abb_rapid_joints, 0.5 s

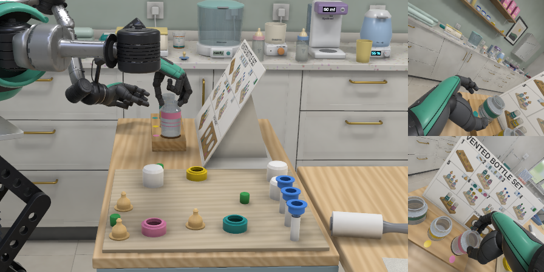R joints 97 54 -95 122 53 -91 97, 476 -190 133, 1 0 -100, 87 -49 1, 34, tips 15 21 124, 24 70 125, 6 71 125, -10 42 56, -22 41 51. L joints 108 4 -137 113 -156 92 38, 504 -5 89, 80 -48 -36, -51 -86 -1, 66, tips 15 -6 124, 24 -87 126, 6 -87 125, -10 -40 66, -22 -39 60. Torso joints 314. Base. Camera -542 -1703 642, 57 76 -32, 80 -59 2
T_ROB_R: MoveAbsJ [97.0,54.5,-95.5,121.5,53.3,-91.0,97.3], vmax, fine, tool0;
T_ROB_R: g_MoveTo 34.2;
T_ROB_R: Set_thumb [15.2,21.1,124.2];
T_ROB_R: Set_index [24.2,70.0,125.3];
T_ROB_R: Set_middle [6.4,70.7,125.0];
T_ROB_R: Set_ring [-9.9,42.2,56.3];
T_ROB_R: Set_little [-21.5,41.4,51.1];
T_ROB_L: MoveAbsJ [108.0,4.0,-137.0,113.3,-155.9,92.3,38.0], vmax, fine, tool0;
T_ROB_L: g_MoveTo 65.9;
T_ROB_L: Set_thumb [15.0,-6.3,124.4];
T_ROB_L: Set_index [23.7,-86.9,125.6];
T_ROB_L: Set_middle [5.8,-87.5,125.1];
T_ROB_L: Set_ring [-10.0,-40.2,66.3];
T_ROB_L: Set_little [-21.7,-39.3,59.7];
Set_torso [314.0];
Set_base [0.0,0.0,0.0];

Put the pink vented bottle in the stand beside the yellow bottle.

T_ROB_R: MoveAbsJ [94.2,54.1,-97.0,121.2,49.8,-89.3,99.0], vmax, fine, tool0;
T_ROB_R: g_MoveTo 19.4;
T_ROB_R: Set_thumb [17.0,41.8,119.2];
T_ROB_R: Set_index [22.7,59.7,123.0];
T_ROB_R: Set_middle [6.2,60.3,121.8];
T_ROB_R: Set_ring [-10.4,41.7,56.9];
T_ROB_R: Set_little [-21.1,41.4,51.1];
T_ROB_L: g_MoveTo 66.4;
T_ROB_L: Set_thumb [15.2,-6.0,124.4];
T_ROB_L: Set_index [23.6,-87.1,125.6];
T_ROB_L: Set_middle [5.8,-87.7,125.1];
T_ROB_L: Set_ring [-10.1,-40.2,65.8];
T_ROB_L: Set_little [-21.4,-39.3,59.3];
Set_base [-0.1,-0.1,0.0];
